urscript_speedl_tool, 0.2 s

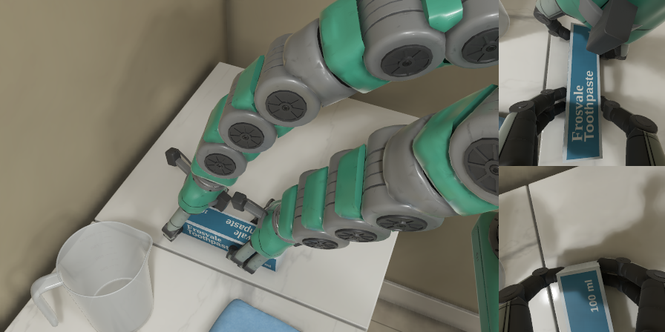R -109 744 533, -32 94 11, 57 10 81, 41, tips 0 -29 130, 12 27 131, -12 31 131. L -3 722 482, -39 84 38, 45 -18 87, 41, tips 0 29 145, 12 -28 147, -12 -30 147. Camera 1624, 0 75 66, 100 0 0

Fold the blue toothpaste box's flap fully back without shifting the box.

speedl(in_tool([0.026, 0.001, 0.011, 0.00, 0.00, 0.00]), a=5) # right
rq_move(202) # right
set_thumb([0.000, 0.000, 0.000]) # right
set_index([0.000, 0.000, 0.000]) # right
set_middle([0.000, 0.000, 0.000]) # right
speedl(in_tool([0.000, 0.000, 0.000, 0.00, 0.00, 0.00]), a=5) # left
rq_move(202) # left
set_thumb([0.000, 0.000, 0.000]) # left
set_index([0.000, 0.000, 0.000]) # left
set_middle([0.000, 0.000, 0.000]) # left
